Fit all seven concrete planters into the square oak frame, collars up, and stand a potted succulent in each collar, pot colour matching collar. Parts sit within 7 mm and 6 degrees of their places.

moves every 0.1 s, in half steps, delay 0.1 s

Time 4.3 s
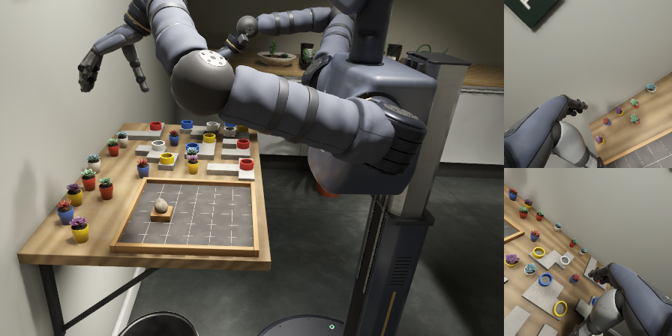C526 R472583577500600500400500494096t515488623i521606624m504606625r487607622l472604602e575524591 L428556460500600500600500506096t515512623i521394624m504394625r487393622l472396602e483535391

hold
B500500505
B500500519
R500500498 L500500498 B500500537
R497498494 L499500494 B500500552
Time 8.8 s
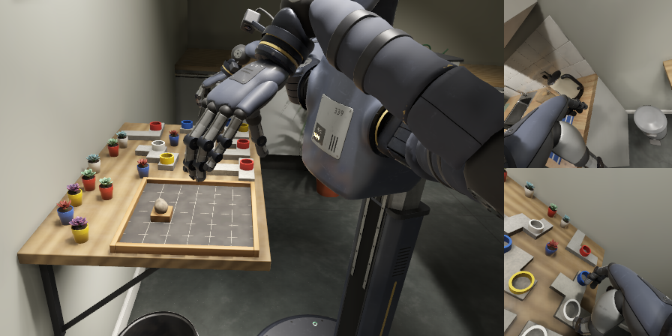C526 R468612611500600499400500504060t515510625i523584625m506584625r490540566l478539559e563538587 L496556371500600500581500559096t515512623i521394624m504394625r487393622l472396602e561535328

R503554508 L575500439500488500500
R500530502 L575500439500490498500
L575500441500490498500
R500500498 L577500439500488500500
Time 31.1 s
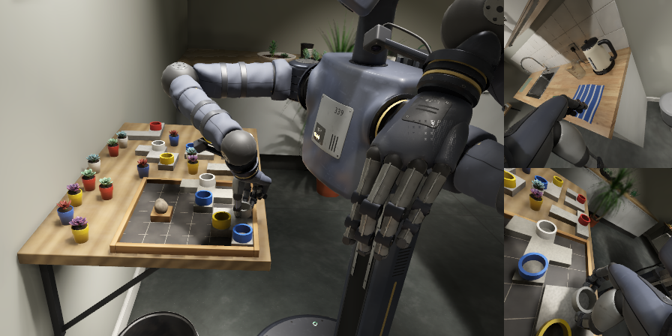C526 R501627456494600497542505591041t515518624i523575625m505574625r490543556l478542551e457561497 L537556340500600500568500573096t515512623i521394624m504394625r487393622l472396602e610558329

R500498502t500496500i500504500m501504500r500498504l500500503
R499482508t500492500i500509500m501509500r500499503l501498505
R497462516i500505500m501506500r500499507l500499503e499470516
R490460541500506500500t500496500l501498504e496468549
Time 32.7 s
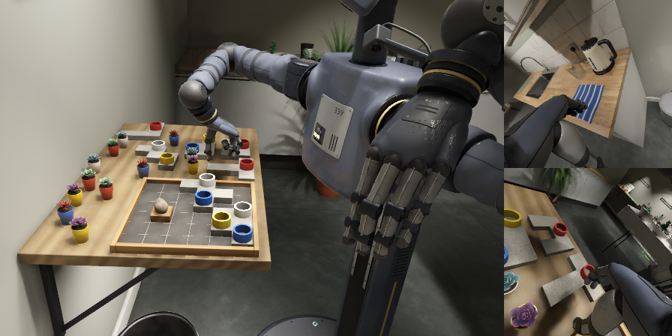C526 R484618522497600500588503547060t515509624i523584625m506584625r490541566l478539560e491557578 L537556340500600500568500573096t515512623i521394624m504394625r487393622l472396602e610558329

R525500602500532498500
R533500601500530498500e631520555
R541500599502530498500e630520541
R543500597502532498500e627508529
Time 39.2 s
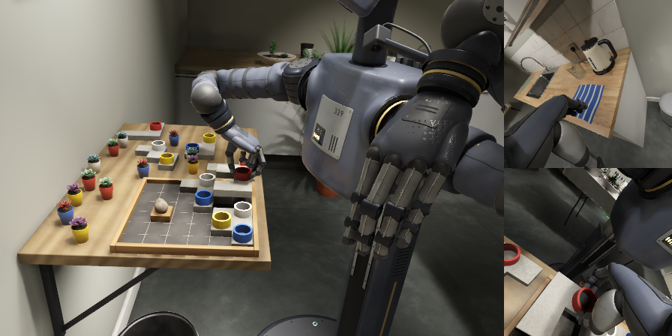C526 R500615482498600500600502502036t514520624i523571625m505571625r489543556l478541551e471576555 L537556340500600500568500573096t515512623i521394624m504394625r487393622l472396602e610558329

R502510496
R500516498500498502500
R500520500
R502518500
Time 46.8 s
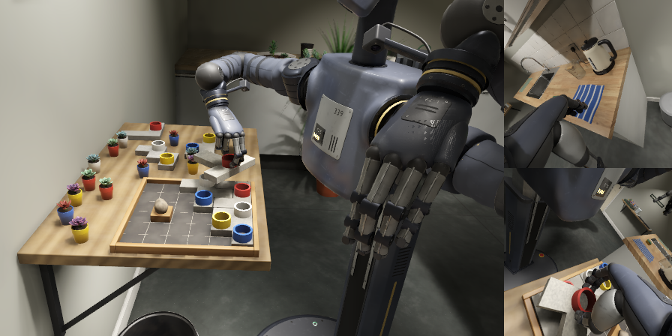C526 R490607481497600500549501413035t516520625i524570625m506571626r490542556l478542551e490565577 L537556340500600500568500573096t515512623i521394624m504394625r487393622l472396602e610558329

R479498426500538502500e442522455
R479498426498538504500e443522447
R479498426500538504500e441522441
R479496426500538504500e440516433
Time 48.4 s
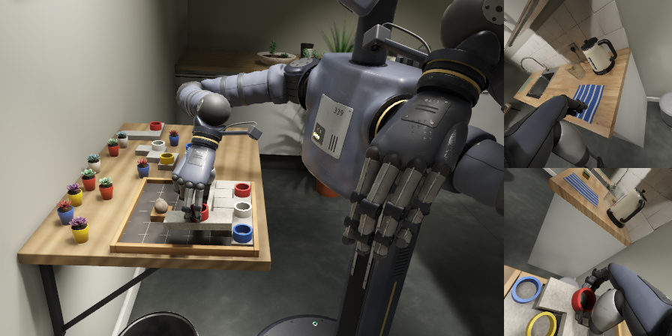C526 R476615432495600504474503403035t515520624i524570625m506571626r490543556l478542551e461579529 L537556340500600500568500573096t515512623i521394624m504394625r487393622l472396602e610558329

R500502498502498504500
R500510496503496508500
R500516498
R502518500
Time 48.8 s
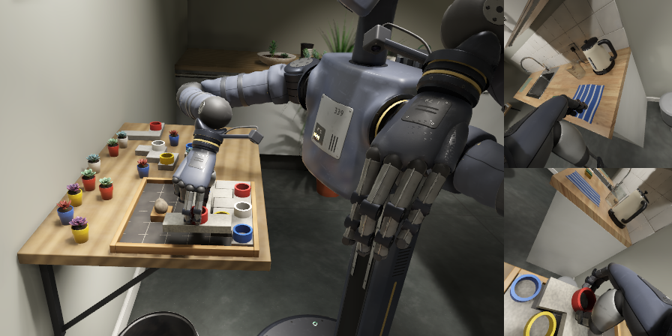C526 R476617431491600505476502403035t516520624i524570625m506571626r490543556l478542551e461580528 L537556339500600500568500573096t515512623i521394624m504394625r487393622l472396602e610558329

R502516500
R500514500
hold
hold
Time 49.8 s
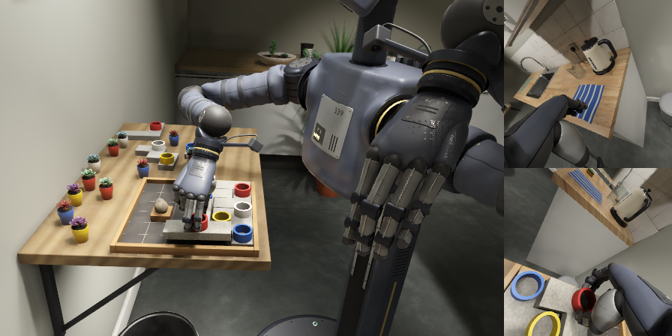C526 R476621431492600505476502403035t515520624i524570625m506571626r490543556l478542551e461582529 L537556339500600500568500573096t515512623i521394624m504394625r487393622l472396602e610558329

R500502500500502502500
R502504502
R502506502
R500508500e498498502
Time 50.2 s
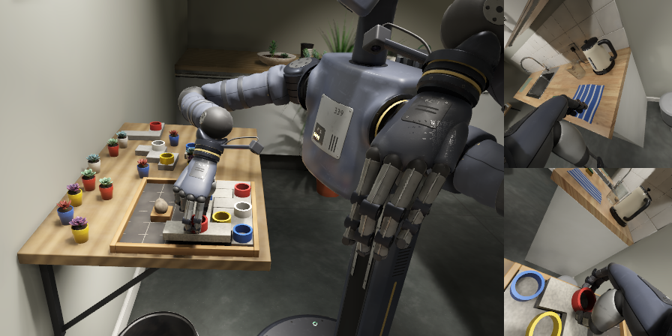C526 R476622431491599504475502403035t516520624i524570625m506571626r490543556l478542551e462583529 L537556339500600500568500573096t515512623i521394624m504394625r487393622l472396602e610558329

R500508500
R502508500
R504508500
R504508500
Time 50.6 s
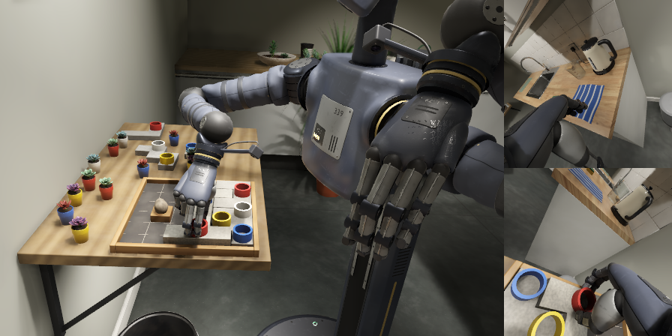C526 R476625431491599504475502403035t516520624i524570625m506571626r490543556l478542551e462584529 L537556339500600500568500573096t515512623i521394624m504394625r487393622l472396602e610558329

R502506500
R502506500
hold
hold
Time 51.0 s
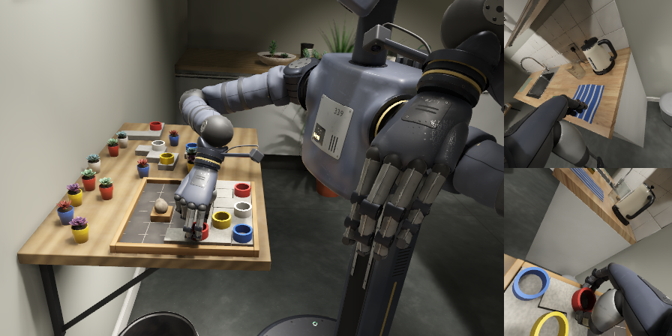C526 R476627431491599504475502403035t516520624i524570625m506571626r490543556l478542551e462585529 L537556339500600500568500573096t515512623i521394624m504394625r487393622l472396602e610558329

hold
R500500500t500522495i499490498m500489497
R500502500t500499500i500499500m500499500
Rt500499500i500501500m500501500
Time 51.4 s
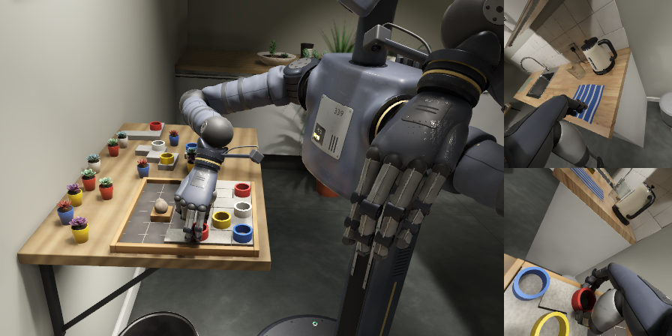C526 R476627431491599504475502403037t515519625i524571625m506571626r490543556l478542551e462585529 L537556339500600500568500573096t515512623i521394624m504394625r487393622l472396602e610558329

Rt500498500i500503500m500503500
Rt500498500i500504500m500504500
Rt500493499i500508500m500508499r500499502l500499501
Rt500498499i499503500m500502499l501498504
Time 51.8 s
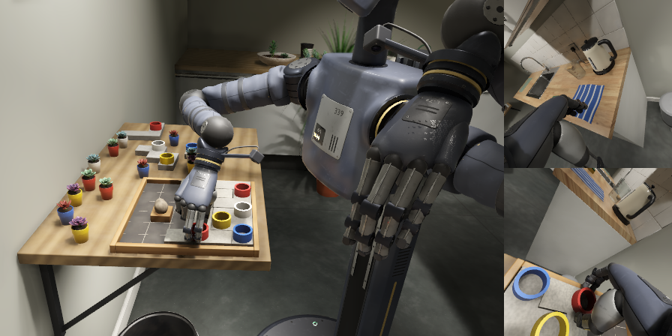C526 R476627431491599505475502403043t515516625i524574625m506575626r490543556l478542551e462585529 L537556339500600500568500573096t515512623i521394624m504394625r487393622l472396602e610558329

R501484506t500493499i499510500m500508499r500500505l500499503
R497462512t500496500i500506500r500499503l501498505
R487450533i500505500m500506500r500499507l500500503
R475450560500502498500l500500503
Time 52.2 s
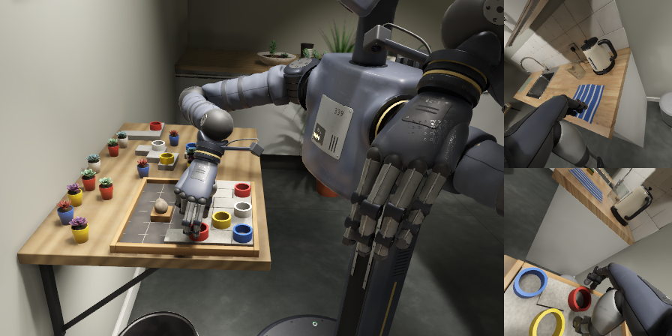C526 R475620434491599505475502403059t515509624i524584625m506584625r490541561l478540556e462581533 L537556339500600500568500573096t515512623i521394624m504394625r487393622l472396602e610558329

R463462584498506498500l500500502
R454478592498508498500r500500502
R448492595500510496500e551466604
R446498593500510496500l501500501
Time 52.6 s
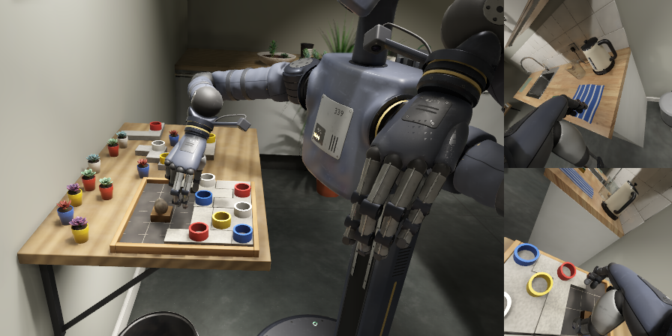C526 R467615451492600504471501404060t515509624i524584625m506584625r490541566l478540558e467576549 L537556340500600500568500573096t515512623i521394624m504394625r487393622l472396602e610558329

R446500595500510498500
R448500597500510498500
R455498598498510498500l500499501
R461500600498510498500
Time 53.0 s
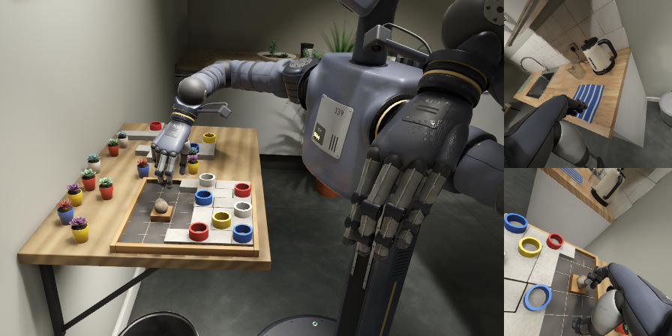C526 R454615475495600503463501407060t515509624i524584625m506584625r490541566l479540559e485568573 L537556340500600500568500573096t515512623i521394624m504394625r487393622l472396602e610558329

R469500603500510498500
R479500606500510498500
R490500607500510498500
R498500609498510498500
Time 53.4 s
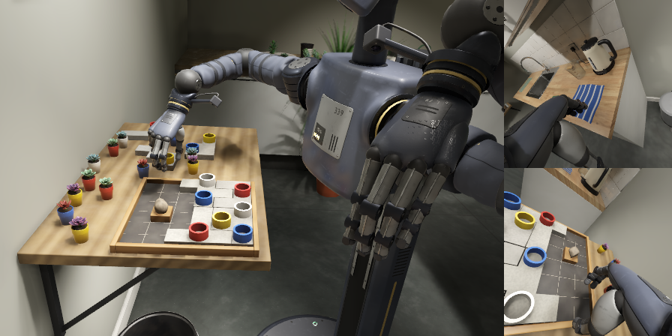C526 R449614498496600503456501410060t515509624i524584625m506584625r490541566l478539560e503559585 L537556339500600500568500573096t515512623i521394624m504394625r487393622l472396602e610558329

R506500608498510498500
R514500607500510498500e589464524
R520500607500510496500e586470516
R523500604498510496500e583474511
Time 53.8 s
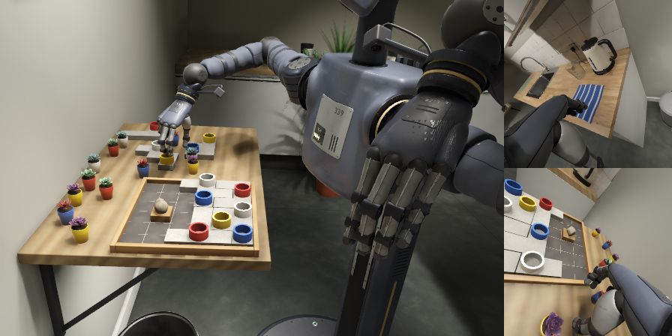C526 R451614522498600501449500414060t515509624i524584625m506584625r490541566l478539560e523551591 L537556340500600500568500573096t515512623i521394624m504394625r487393622l472396602e610558329

R525502604498510498500
R524504606500508498500
R519512603500506498500
R512520593500506498500
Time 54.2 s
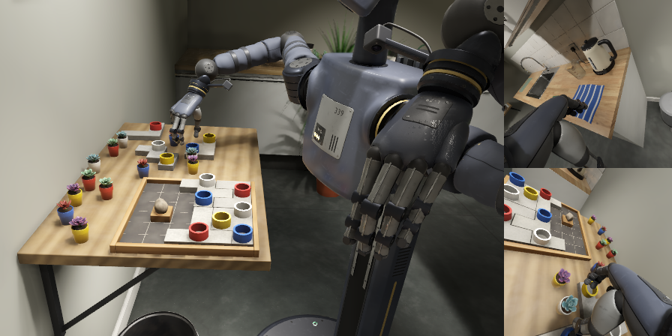C526 R456615542500600500443500418060t515509624i524584625m506584625r490541566l478539560e536547592 L537556340500600500568500573096t515512623i521394624m504394625r487393622l472396602e610558329

R506528568
R502534540
R500526518
hold
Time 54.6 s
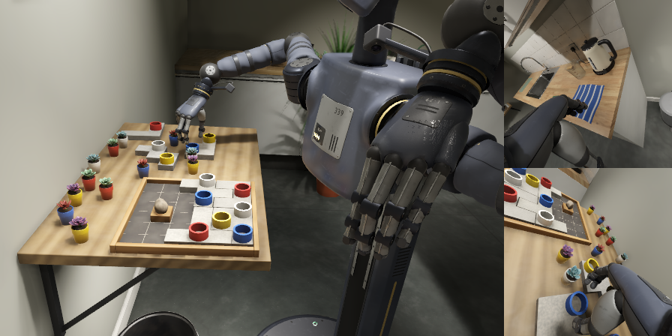C526 R457622556500600500442500419060t515509624i524584625m506584625r490541566l478539560e541548592 L537556340500600500568500573096t515512623i521394624m504394625r487393622l472396602e610558329

hold
hold
hold
R498518498t500506500i500495500m500495500
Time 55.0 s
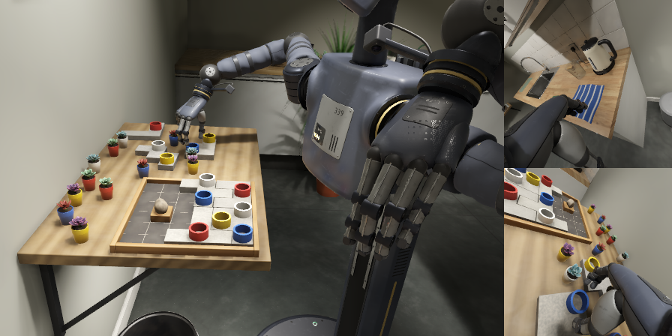C526 R457622555500600500442500419060t515509624i524584625m506584625r490541566l478539560e541548592 L537556339500600500568500573096t515512623i521394624m504394625r487393622l472396602e610558329

R500534498
R500534498i500495500m500495500
R500526500t500504500i500495500m500495500
R500514500t500504500i500495500m500495500
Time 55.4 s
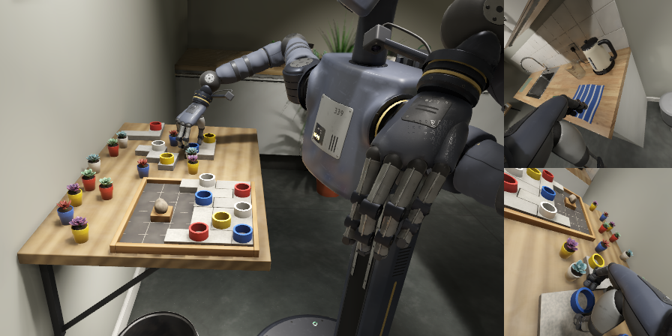C526 R457629555500600500442500419048t515515624i524578625m506578625r490541566l478539560e539549592 L537556340500600500568500573096t515512623i521394624m504394625r487393622l472396602e610558329

Ri500495500m500495500
Rt500504500i500495500m500495500
Rt500504500i500495500m500495500
Ri500501500m500501500
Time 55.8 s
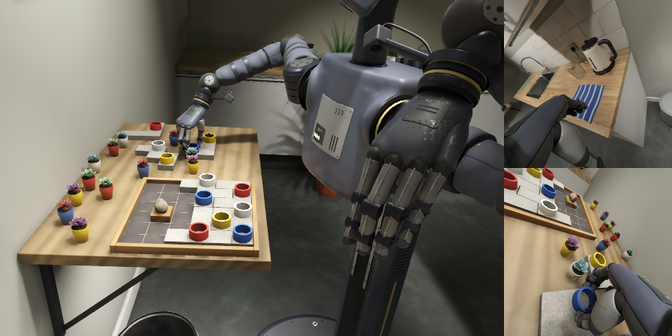C526 R456629555500600500442500419040t516519624i524573626m506573626r490541566l478539560e538549592 L537556339500600500568500573096t515512623i521394624m504394625r487393622l472396602e610558329

Rt500506499i500497499m500497499
Rt501522495i499489497m500489496r500500498l501501498
Rt503535488i498481495m500481493r500500497
R500496500t503538486i497479494m499480492l501501497
R500478500i497479494m499479492r500500497
R500454498r500500497l500500498
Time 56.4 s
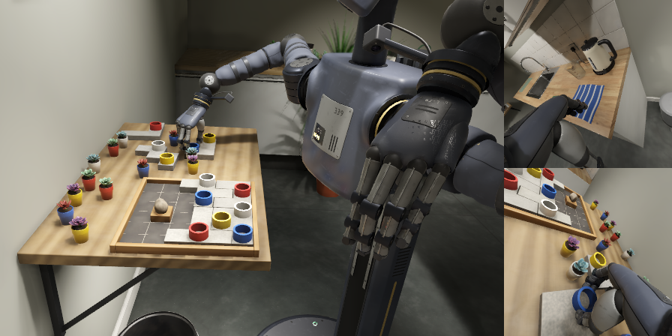C526 R457628555500600500442500419035t516521624i523571625m506572624r490541563l479540557e539549592 L537556340500600500568500573096t515512623i521394624m504394625r487393622l472396602e610558329

R499428492t504539485m500481493l500500498
R494410482500504500500i498481495r500500497l500500498
R486418453500512500500
R477442428502522498500m500482494r500501497l500501498
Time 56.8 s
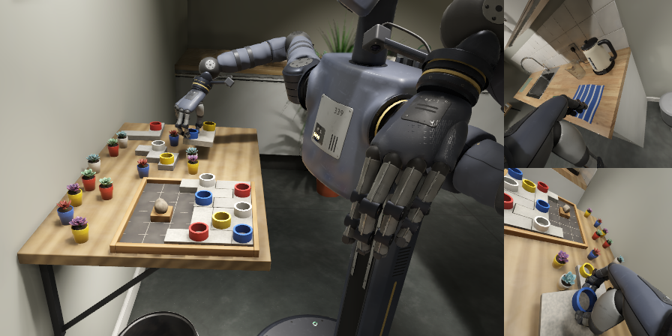C526 R455611550499600500438499421035t516520624i523570625m506571624r490540560l479540554e542546592 L537556340500600500568500573096t515512623i521394624m504394625r487393622l472396602e610558329

R473470418502528498500e466484499
R473490422502534498500e456492498
R478496430502536498500t503540484r500501498l500501498
R482496437500536498500
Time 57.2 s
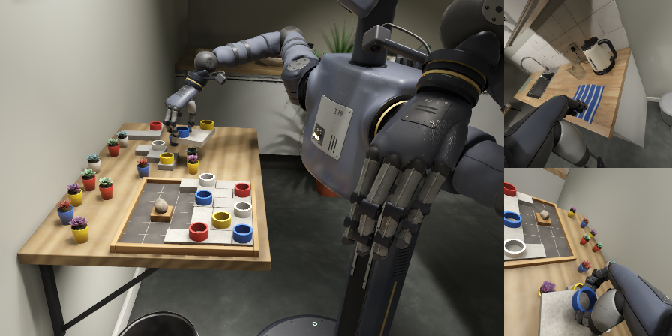C526 R450608533501600501422502438035t516521624i524571625m506571625r490542558l478541552e532543591 L537556340500600500568500573096t515512623i521394624m504394625r487393622l472396602e610558329

R485496445500536500500
R486498451500538500500
R484496455500538498500
R486496457502536498500
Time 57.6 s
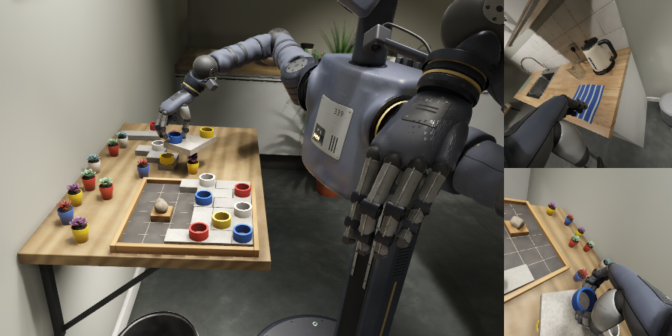C526 R447608523501600500409501459035t516521624i524571625m506571625r490542556l478542551e525545591 L537556340500600500568500573096t515512623i521394624m504394625r487393622l472396602e610558329

R486496461502536498500
R487496463500538498500
R489496463500538498500
R491498465500536498500
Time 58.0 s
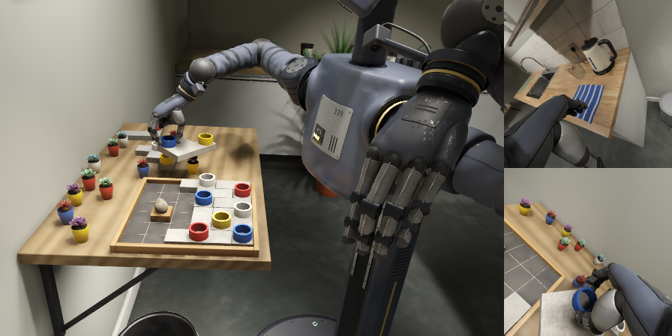C526 R444608514502600500401502489035t516521624i524571625m506572625r490542556l478542551e507557587 L537556340500600500568500573096t515512623i521394624m504394625r487393622l472396602e610558329

R489498467500536498500
R491496467500536498500
R491496469500536498500e432540456
R491498471500536496500e436534454
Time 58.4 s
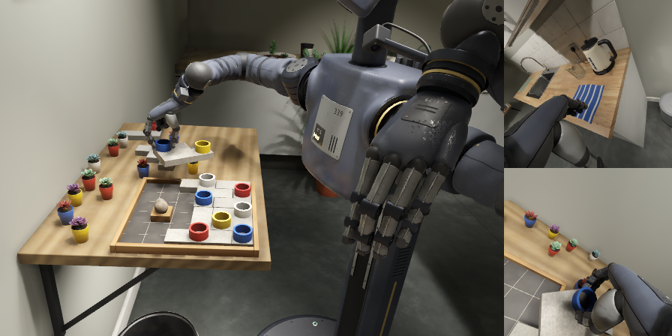C526 R441608506503600499401503516035t516521624i524571625m506572625r490542556l478542551e493567579 L537556340500600500568500573096t515512623i521394624m504394625r487393622l472396602e610558329

R491500471502536496500e437534451
R491502471502534498500
R492504473500534498500
R494510472500534498500
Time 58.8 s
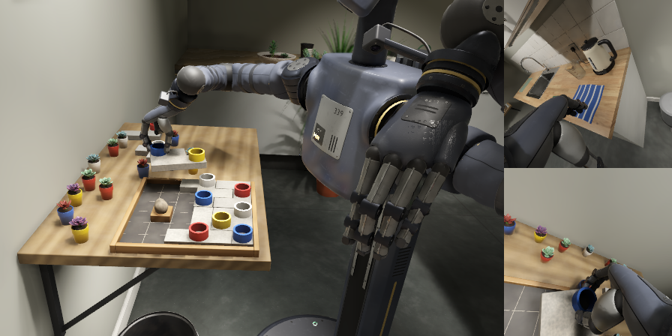C526 R439609500504600498409504542035t516521624i524571625m506572625r490542556l478542551e481574568 L537556340500600500568500573096t515512623i521394624m504394625r487393622l472396602e610558329

R491522471500532498500e460516453
R491534469498526498500e466500461
R494538478e482496480
R497534490500504498500e493502491
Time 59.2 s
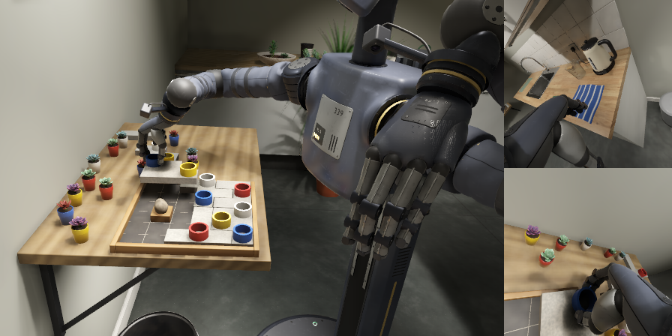C526 R438615494503600497419504558035t516521624i524571625m506572625r490542556l478542551e474576560 L537556339500600500568500573096t515512623i521394624m504394625r487393622l472396602e610558329

R500518496e498502498
hold
hold
R502496500
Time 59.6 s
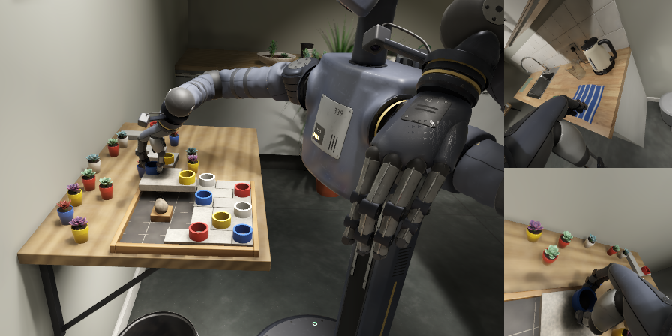C526 R437619493504600498419504559035t516521624i524571625m506572625r490542556l478542551e473576558 L537556340500600500568500573096t515512623i521394624m504394625r487393622l472396602e610558329

hold
hold
R500498500496500500500
R500502498494498503500
R502504498494498503500
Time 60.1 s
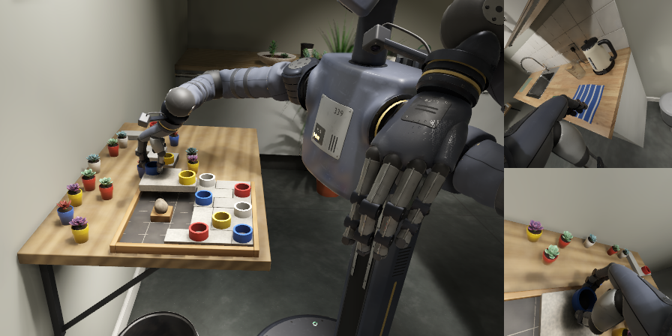C526 R437620493503600496419505558035t516521624i524571625m506572625r490542556l478542551e474576559 L537556340500600500568500573096t515512623i521394624m504394625r487393622l472396602e610558329

R502504498496500500500
R502504500
R500506500
R500508500
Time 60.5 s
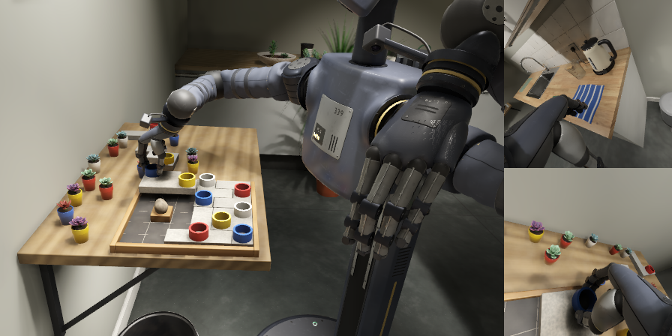C526 R437622493502600494419505558035t516521624i524571625m506572625r490542556l478542551e475577560 L537556340500600500568500573096t515512623i521394624m504394625r487393622l472396602e610558329

R502508500
R502508500
R500506502
R500506502
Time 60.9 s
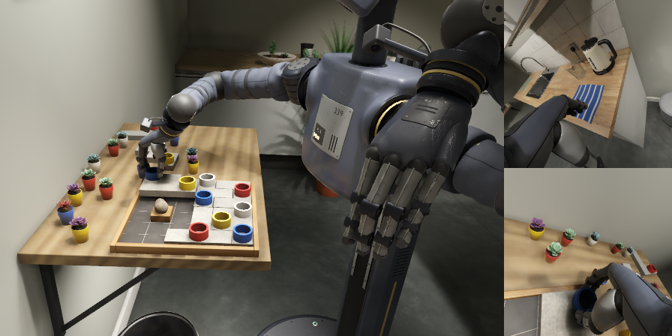C526 R437624493502600494419505558035t516521624i524571625m506572625r490542556l478542551e475578560 L537556340500600500568500573096t515512623i521394624m504394625r487393622l472396602e610558329

R500508502
R500508502
R502504502
R502500500
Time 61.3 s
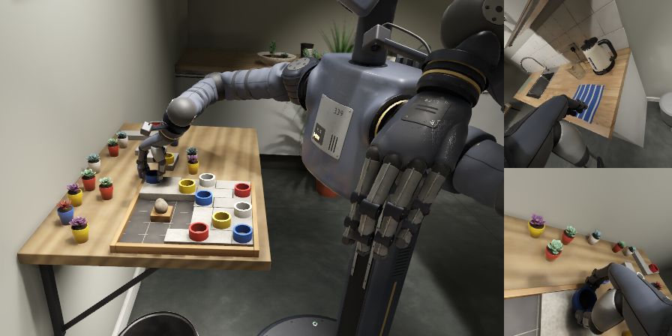C526 R437627493502600494419505558035t516521624i524571625m506572625r490542556l478542551e476579560 L537556340500600500568500573096t515512623i521394624m504394625r487393622l472396602e610558329

hold
hold
hold
R500500500500498500500t501521495i499490498m500490498
R500502500t501500500i500499500m500499500
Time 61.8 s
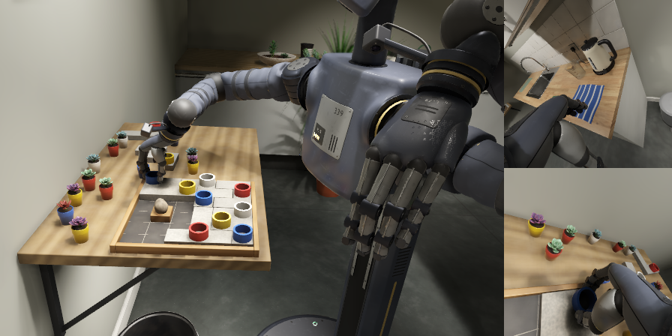C526 R437627493502600494419505558035t516521624i524571625m506572625r490542556l478542551e476579560 L537556340500600500568500573096t515512623i521394624m504394625r487393622l472396602e610558329

Rt500499500i500502500m500501500
Rt500498500i500503500m500503500
Rt500498500i500504500m500504500
Rt500493499i500507500m500508500r500499502l500499501
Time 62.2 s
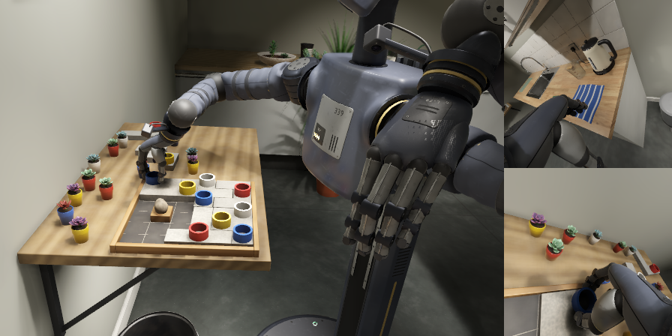C526 R437627493502600495418505557040t516518625i524573625m506574625r490542556l478542551e476579560 L537556340500600500568500573096t515512623i521394624m504394625r487393622l472396602e610558329

R500498502t499497500i500503500m500504500l500500503
R501482506t499492500i500508500m500509500r500499506l501498505
R499460512t500495500m500505500r500499504l500499503
R493448539500502500500l501498505
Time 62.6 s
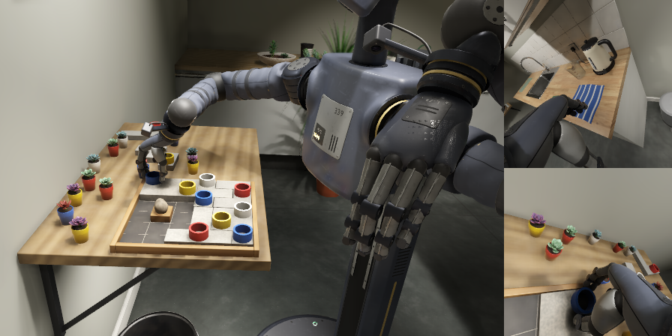C526 R437624494502600494418505557055t515511625i524581626m506582625r490541560l478540555e476577561 L537556339500600500568500573096t515512623i521394624m504394625r487393622l472396602e610558329

R488448569500504500500t500499500r500500502
R484462592500508500500r500500502
R481480604500512500500r500500502l500500502
R480494608500518500500r500500502l500500501
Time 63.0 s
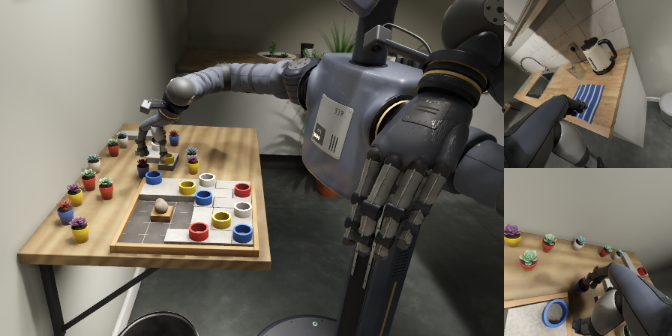C526 R435615507502600494420505560060t515509624i524584625m506584625r490540563l479539559e483571570 L537556339500600500568500573096t515512623i521394624m504394625r487393622l472396602e610558329

R480498608502524500500r500500502
R479500606502530500500
R479500606502534502500
R483500600502536502500
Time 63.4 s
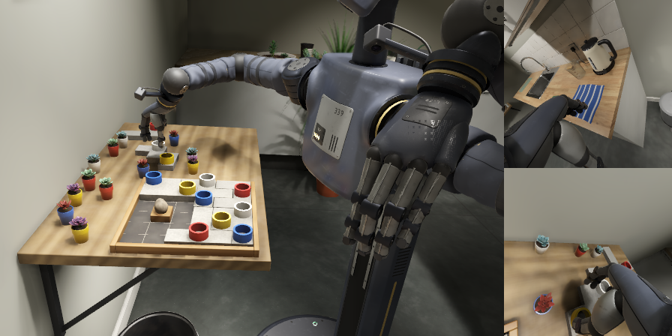C526 R429615534501600495434505575060t515509624i524584625m506584625r490540565l479539560e497564582 L537556339500600500568500573096t515512623i521394624m504394625r487393622l472396602e610558329

R484500592502536500500
R485500584502536500500
R485500578502538500500
R486498572502538500500
